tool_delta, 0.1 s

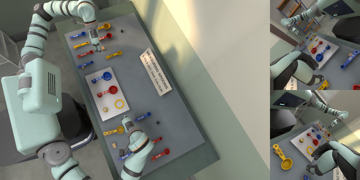R 15 748 51, 0 100 0, -41 0 91, 24, tips 13 21 104, 18 58 106, 3 58 105. L -161 757 481, 0 100 -1, -38 1 92, 25, tips 12 -21 104, 18 -58 105, 3 -58 106. Base. Camera 898, 7 95 29, 100 -8 0

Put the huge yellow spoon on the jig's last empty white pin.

R499480500500500500501t500500500i500500500m500500500 L483548510499500499501t500500500i500500500m500500500 B500500500
